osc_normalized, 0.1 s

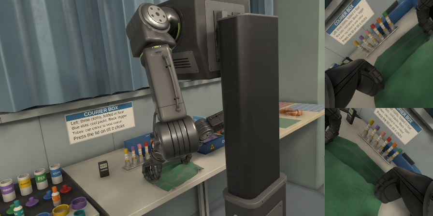R 274 -90 12, 3 1 -100, 100 0 3, 0, tips 15 37 101, 17 50 105, 3 49 104, -11 46 102, -23 47 92. L 276 90 11, 2 -1 -100, -100 2 -2, 4, tips 13 -34 102, 17 -48 104, 4 -52 104, -11 -48 102, -23 -50 91. Base. Camera -464 632 473, 76 -63 -19, -65 -75 -10

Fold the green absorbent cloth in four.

[0.000, 0.000, 0.000, 0.000, 0.000, 0.000, 1.00, 0.000, 0.000, 0.000, 0.000, 0.000, 0.000, 0.000, 0.000, 0.000, 0.000, 0.000, 0.000, 0.000, 0.000, 0.000, 0.001, 0.000, 0.020, 0.000, 0.000, 0.000, 0.64, 0.000, 0.000, 0.000, 0.000, 0.000, 0.000, 0.000, 0.000, 0.000, 0.000, -0.013, 0.000, 0.000, -0.013, -0.006, 0.000, 0.000, 0.000]
